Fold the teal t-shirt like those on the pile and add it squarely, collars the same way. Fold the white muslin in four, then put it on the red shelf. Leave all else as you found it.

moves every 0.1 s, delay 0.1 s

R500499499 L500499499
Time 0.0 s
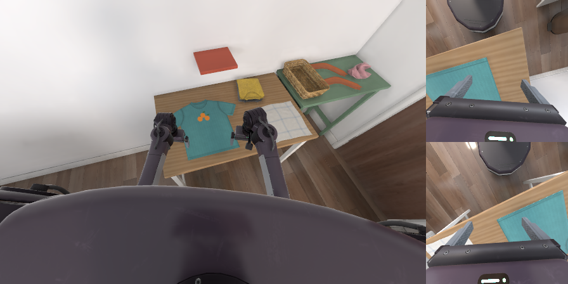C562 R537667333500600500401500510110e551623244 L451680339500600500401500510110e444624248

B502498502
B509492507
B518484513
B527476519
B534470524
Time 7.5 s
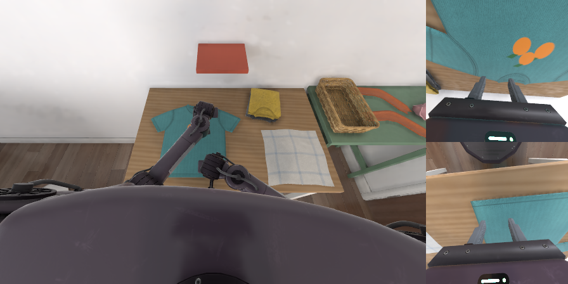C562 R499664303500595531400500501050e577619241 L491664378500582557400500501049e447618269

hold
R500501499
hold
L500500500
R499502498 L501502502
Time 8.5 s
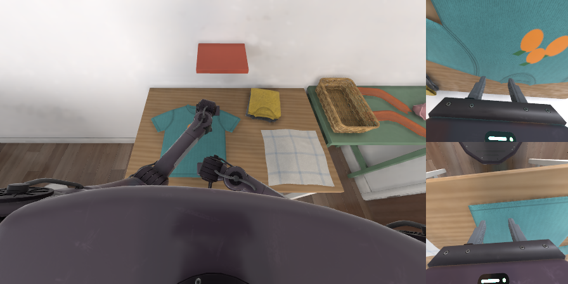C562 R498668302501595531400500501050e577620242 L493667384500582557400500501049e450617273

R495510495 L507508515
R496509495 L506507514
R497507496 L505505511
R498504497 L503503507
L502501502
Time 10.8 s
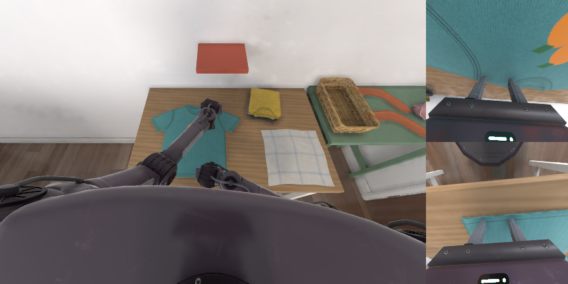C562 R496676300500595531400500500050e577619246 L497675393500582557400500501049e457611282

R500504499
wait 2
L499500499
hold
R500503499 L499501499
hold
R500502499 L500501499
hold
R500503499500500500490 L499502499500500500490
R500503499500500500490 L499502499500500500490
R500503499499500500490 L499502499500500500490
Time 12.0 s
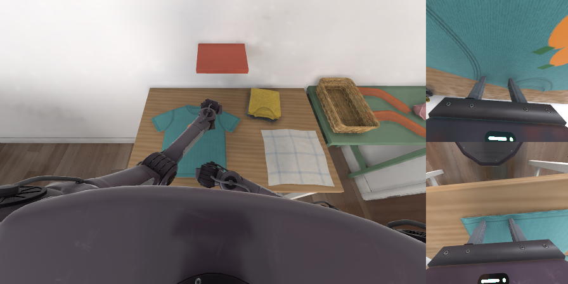C562 R496676300500595531400500500050e577619246 L497676393500582558400500501049e458611282

hold
L499502499500500500504
R500503499500500500504
R500503499500500500496 L499502499499500500490
L499503499499500500490
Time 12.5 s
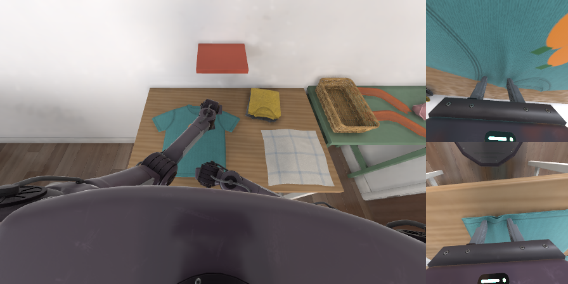C562 R495676301500595531400500500044e577619246 L497676393501581558400500501044e458611282

L499503499500500500490
hold
R501503499500500499490 L499502498499500500496
L499503498499500500503
R501503499500500500495 L499503499500500500496
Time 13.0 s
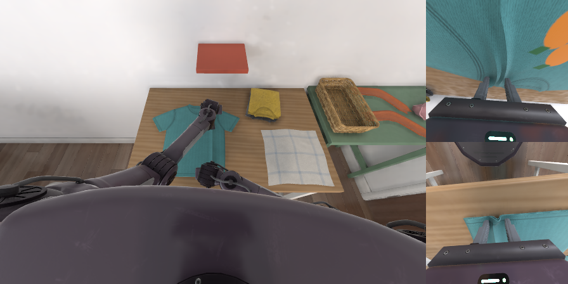C562 R495676301500595531400500500034e577619246 L497676393501582558400500501034e458611283

hold
hold
hold
hold
L499502498
R501503499500500499492 L499502498499500500491
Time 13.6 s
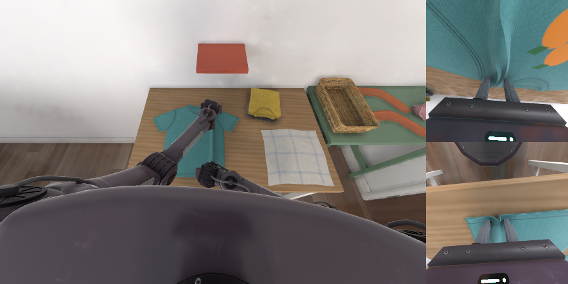C562 R495676301500595531400500500030e577619246 L497676393501581558400500501030e458611283

hold
L499502499500500500503
R501503499499500500500
R501503499499500500496
R500503499500500500503
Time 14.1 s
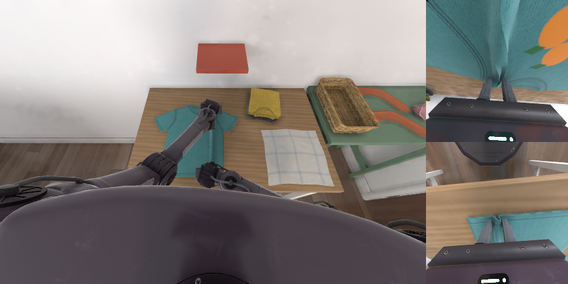C562 R496676301500595531400500500022e577619246 L497676393501581558400500501024e458611282

R500503499500500500494 L499503499499500500490
L499503499499500500490
R500503499500500499490 L499502498499500500490
R501503499500500499490
L499503499500500500504
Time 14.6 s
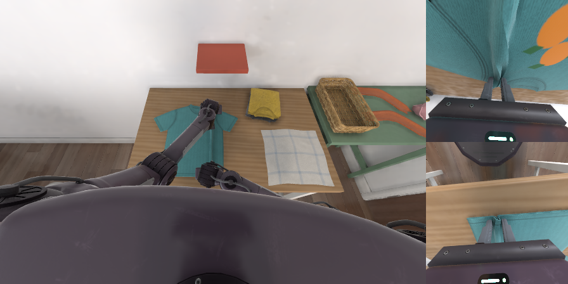C562 R495676301500595531400500500016e577619246 L497676393501582558400501501015e458611283

R501503499500500500503
R501503499500500500495 L499502498500500501491
R501503499500500500491 L499503499499500501491
R501503499499500499491 L499503499499500500491
R500503499499500499497
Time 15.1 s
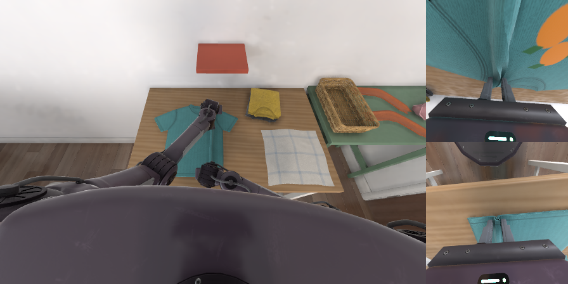C562 R495676301500595531400499500015e578619246 L497676393500582558400500501018e458611283

R500503499500500500503
hold
R500503499500500500495 L499503498500500500497
R500503499500500499494
R500503499500500499494
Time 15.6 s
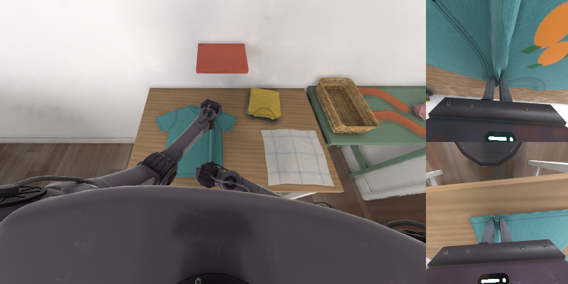C562 R495676301500595531400500501013e577619246 L497676393501581558400500501010e458611282

L499504498
R501503499499500500503
hold
R500503499500500500495
hold
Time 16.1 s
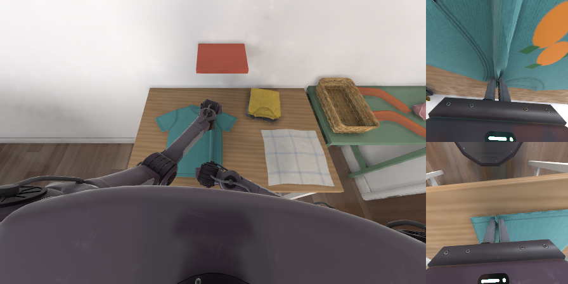C562 R495676301500595531400500501007e577619246 L497676393501581558400501501006e458611282

L499503498
hold
R501502499
hold
L499504498
R500503498
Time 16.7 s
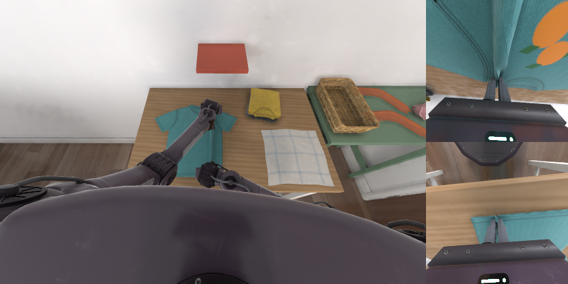C562 R496676301500595531400500501004e577619246 L497676393501581558400500501006e458611282

hold
L499503498
hold
hold
R500502499
hold
hold
R500503499
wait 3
R500502498
L499504499
R500503499
L499503498
hold
hold
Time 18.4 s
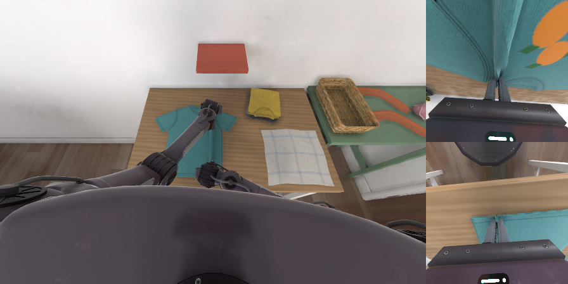C562 R495676301500595531400500501004e577619246 L497676393501581558400500501006e458611282

R500502499
hold
hold
L499504498
R500503499
hold
hold
R500502499
hold
R500503499
L499503498
hold
R500502499
L499504498
hold
hold
R500503499
hold
hold
L499503498
R500502499
hold
L499504498
hold
R500503499
hold
hold
hold
hold
R500502499
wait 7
L499501499
L499503498
hold
hold
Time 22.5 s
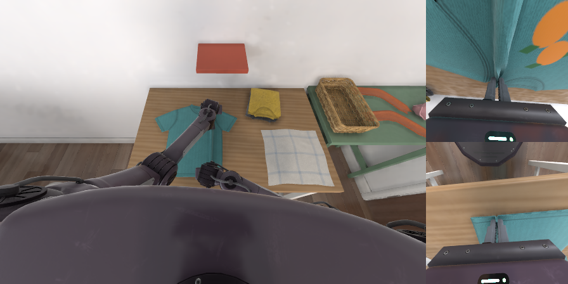C562 R495676301500595531400500501004e577619246 L497676393501581558400500501006e458611282

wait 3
R500500497 L498501497
R500497496 L498498496
R499493494 L498494494
R499490492 L498490492
R499488491 L498487492499500500500
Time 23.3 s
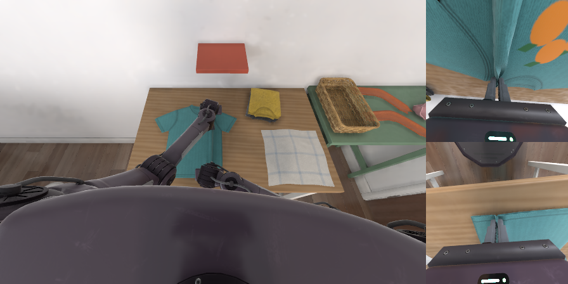C562 R495674298500595531400500501004e578619245 L496674391501582558400500501005e457612280

R499488492 L499487492
R500489493 L499488493
R500489493 L498489493
R499489492 L498488492500500501500
R499489492 L499488492
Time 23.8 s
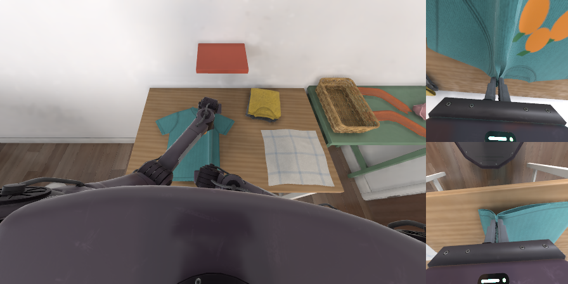C562 R495668295500595531400500501004e579619244 L495668387501582557400500501005e454615277

R499491494500500499500 L499491494
R499494496 L499494496
L499496498
R500499499
hold
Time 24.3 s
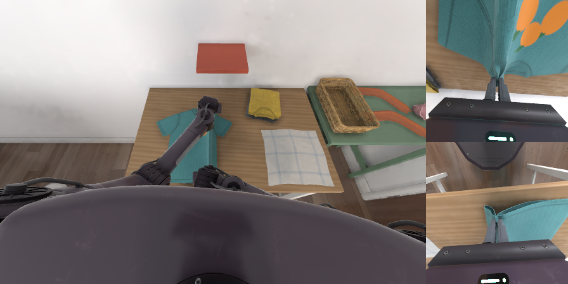C562 R495665293501595531400501501004e579619244 L495664385500582557400500501005e452616275

hold
L500503499
L500506498
L500510498
L500513498
L500515498
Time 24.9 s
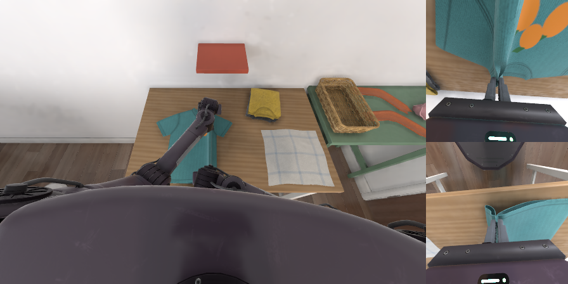C562 R495665293501595531400501501004e579619244 L495667385500582557400500501005e452616275

L500514498501499499500
L500511498
L500508498500500500500
hold
L499500499
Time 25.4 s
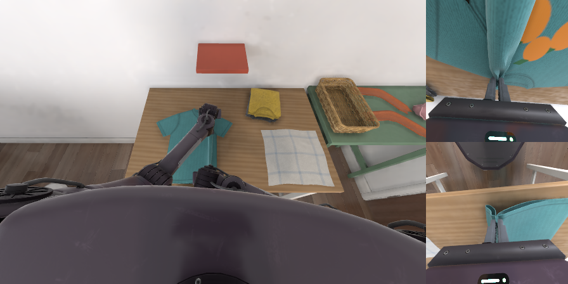C562 R495665293501595531400501501004e579619244 L495674385500582557400500500005e454616274

hold
hold
L500500499500500500504
hold
hold
L500499499500500500495
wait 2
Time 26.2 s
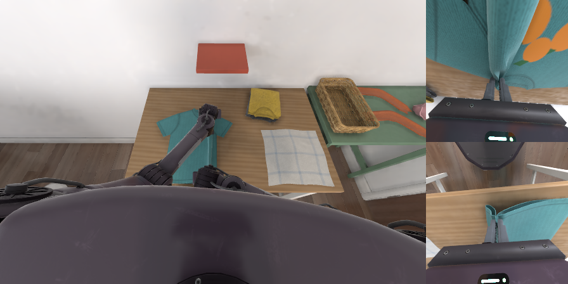C562 R495665293501595531400501501004e579619244 L495674385500582557400500500009e454616274

hold
hold
hold
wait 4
L499496499
L499492499
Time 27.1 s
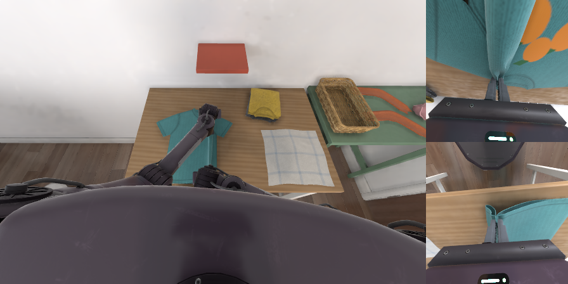C562 R495665293501595531400501501004e579619244 L495674385500582557400500500004e454616274

L500488500
L500484500
L500482501
L500483500
L500486500
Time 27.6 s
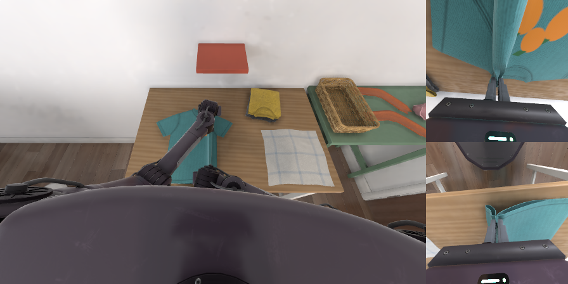C562 R495665293501595531400501501004e579619244 L495668385500582557400500500004e453616275

L500490500
L500495500501500500500
hold
L500499499
hold
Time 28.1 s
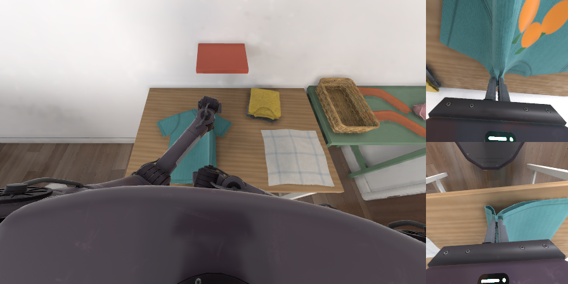C562 R495665293501595531400501501004e579619244 L495664385500582558400500500004e452616275

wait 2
R500498499 L500498499
R500494499e499495498 L500494499e500494502
R500488498e499488498 L499487499e500486502
R499482498e499482498 L499480499e502480501
R499477499e499480498 L500476499e502478501
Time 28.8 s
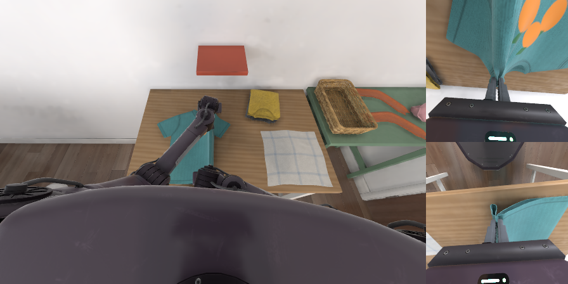C562 R495664293501595531400501501004e579620244 L495663385500582558400500500004e452617275

R500474499e499480498 L500474499e501478502
R500475499e499480498 L500475499e500479502
R500478499e499480499 L500478499e501479502
R500480499e499480499 L500479499e502479502
R500480499e500480499 L500479499e502479501
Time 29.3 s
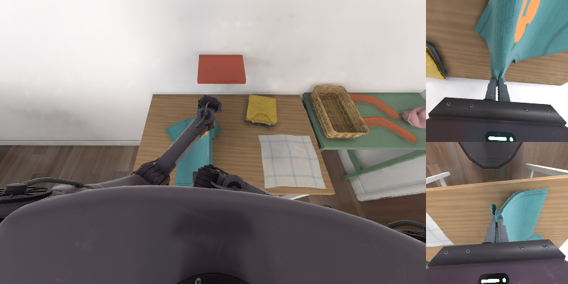C562 R495663293501595531400500500004e578620244 L495662385500582558400500500004e452617275

R500480500e500480499 L500480499e501479501
R500479499e499480499 L500479499e501479502
R500479499e499481499 L499478499e501479502
R499480499e499481499 L499479499e501479502
R499480499e499481499 L500480499e502479502
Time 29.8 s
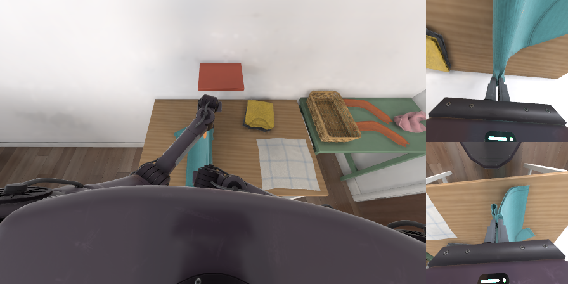C562 R495663293501595531400501501004e578620244 L495662385500582558400500500004e451617275

R500480499e500480499 L500480499e502479501
R500484499e500480499 L500484499e502479501
R500491498e500485499 L500490499e502484501
Re500494499 L500496499
R500499499
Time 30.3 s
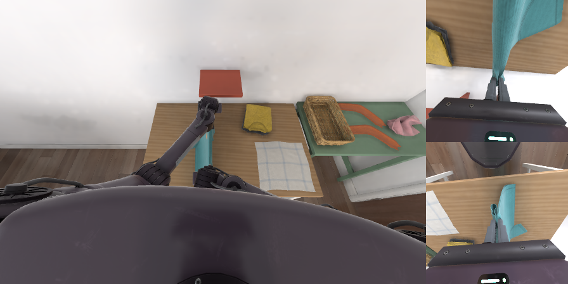C562 R495665293501595531400500501004e579619244 L495664385500582558400500500004e452616275

hold
hold
hold
hold
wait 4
Le491498506
